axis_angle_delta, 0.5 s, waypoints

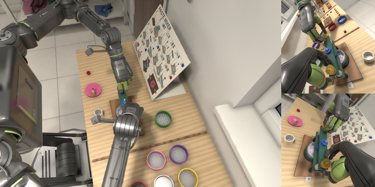R 422 -95 161, 0 3 -100, 39 92 3, 37, tips 15 21 124, 24 73 125, 6 73 125, -10 40 63, -22 40 57. L 424 78 161, 1 -3 -100, -16 99 -3, 37, tips 16 -21 124, 24 -73 125, 6 -73 125, -10 -40 65, -22 -40 58. Base. Camera 366 -435 916, 15 51 -85, 97 -26 2

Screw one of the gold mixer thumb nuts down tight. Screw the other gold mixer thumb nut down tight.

right position: 0.1 0.1 0.1; rotation: 0.01 0.00 1.00 47.1; gripper: 3.8; thumb: 0.0 0.0 0.0; index: 0.0 0.0 0.0; middle: 0.0 0.0 0.0; ring: 0.0 0.0 0.3; little: 0.0 0.0 0.2
left position: -0.2 -0.1 -0.1; rotation: -0.01 0.00 1.00 46.7; gripper: 3.7; thumb: 0.0 0.0 0.0; index: 0.0 0.0 0.0; middle: 0.0 0.0 0.0; ring: 0.0 0.1 0.1; little: 0.1 0.1 0.2
base: 0.0 0.0 0.0
